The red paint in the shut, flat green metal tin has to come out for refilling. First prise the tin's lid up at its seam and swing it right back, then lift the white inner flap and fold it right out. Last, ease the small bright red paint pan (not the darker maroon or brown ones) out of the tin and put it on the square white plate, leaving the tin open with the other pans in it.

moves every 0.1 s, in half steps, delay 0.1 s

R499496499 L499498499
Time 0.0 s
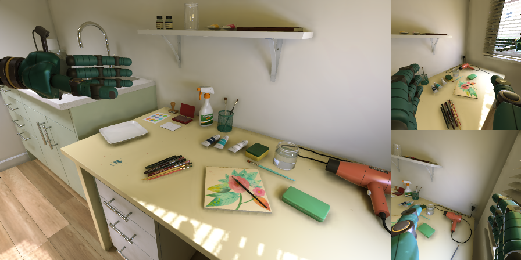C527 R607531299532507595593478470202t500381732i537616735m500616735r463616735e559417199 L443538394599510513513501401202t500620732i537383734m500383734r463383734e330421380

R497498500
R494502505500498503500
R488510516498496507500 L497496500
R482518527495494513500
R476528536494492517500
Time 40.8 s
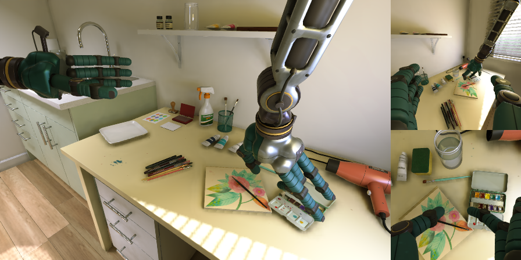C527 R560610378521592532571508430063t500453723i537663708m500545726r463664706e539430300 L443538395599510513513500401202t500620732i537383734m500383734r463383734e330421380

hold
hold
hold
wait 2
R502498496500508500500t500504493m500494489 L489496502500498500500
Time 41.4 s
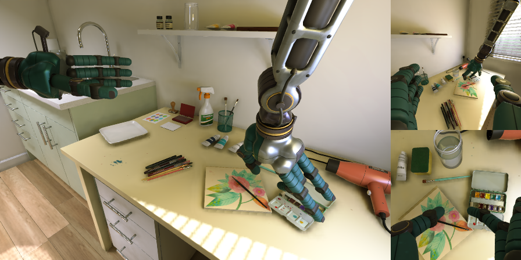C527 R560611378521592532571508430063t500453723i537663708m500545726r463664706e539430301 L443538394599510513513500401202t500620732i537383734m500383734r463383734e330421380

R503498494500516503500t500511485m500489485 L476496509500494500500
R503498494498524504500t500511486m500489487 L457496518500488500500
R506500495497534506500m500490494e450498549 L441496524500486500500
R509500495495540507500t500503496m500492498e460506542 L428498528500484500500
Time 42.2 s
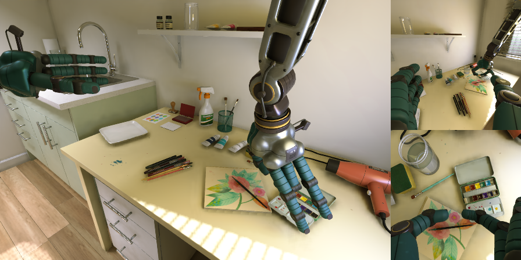C527 R564612376525595516528509404032t500466707i537663708m500527711r463664706e533433307 L418538405594510533533501405202t500620732i537383735m500383735r463383735e318418371

R510502493495552510500t500504500i500501499m500501500r500501500 L403496521501476499500
R513504494497550508500t500504498i500500499m500498499r500499501 L402496517500476497500
R515504492497550508500t500506498i500496503m500496498r500492507 L402496514500476497500
R513502494497552508500t500501500i500502498m500500501r500500499 L408498509501478499500
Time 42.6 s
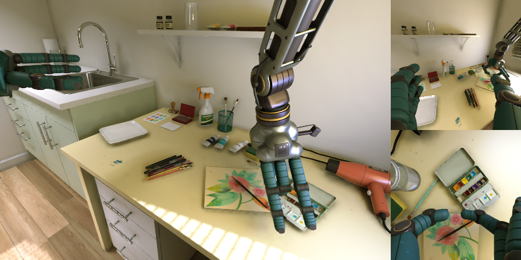C527 R566613375522597503487506401029t500468707i537660710m500525710r463663707e538440306 L396538411587510549549500413202t500620732i537383734m500383734r463383734e310417365

R513502494497552508500t500502501m500503501r500502498 L421498505501482499500
R516502494495550507500i500507494m500504502 L440498503501486499500
R516504494497550508500i500506494 L460496501501490499500
R517504492497548508500i500506494 L480496499500494500500
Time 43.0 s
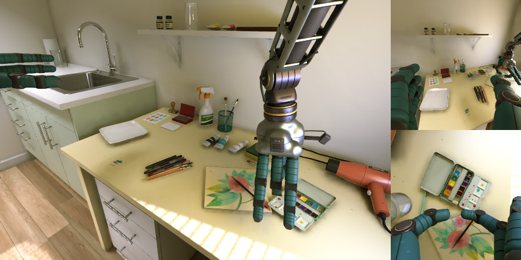C527 R569614373514599491448500415028t500470708i537660711m500526710r463664707e541448306 L380538413580510559559501419202t500620732i537383734m500383734r463383734e305418361

R515506492497546508500e507542505 L493496498
R512506492497538506500i500504496
R507508493498528504500
R504506496499516501500
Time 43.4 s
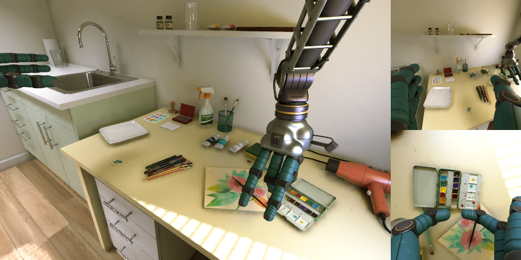C527 R571616372504599485423493436028t500471708i537658712m500527711r463664706e543455306 L378538413579510560561500420202t500620732i537383734m500383734r463383734e305417361

R503504497500506500500i500504496
R500502497i500504496 L499496496
Ri500504496
Ri500508493
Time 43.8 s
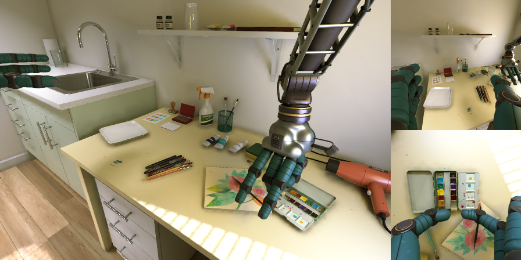C527 R571618372502599485420493441028t500471708i537656714m500527711r463664706e543456306 L378538413579510560561500420202t500620732i537383734m500383734r463383734e305417361

hold
hold
Ri500506494
hold
